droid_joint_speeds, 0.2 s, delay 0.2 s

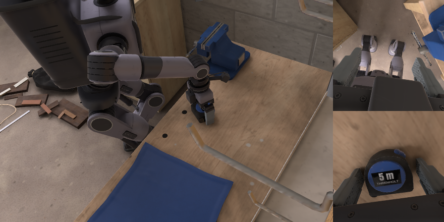R joints 6 127 -19 118 -60 64 -3, 316 -450 15, 1 0 -100, 27 -96 1, 94. L joints 133 3 -102 70 134 -97 65, 404 -3 204, 0 0 -100, 0 -100 0, 94. Torso joints 260. Camera 195 -1254 974, 0 66 -75, 98 -16 -14

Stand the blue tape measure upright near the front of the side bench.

[-0.95, 0.17, 0.76, -0.50, 0.31, 0.74, -0.06, 0.00, 0.00, 0.00, 0.00, 0.00, 0.00, 0.00, 0.00, 0.00, 0.000]
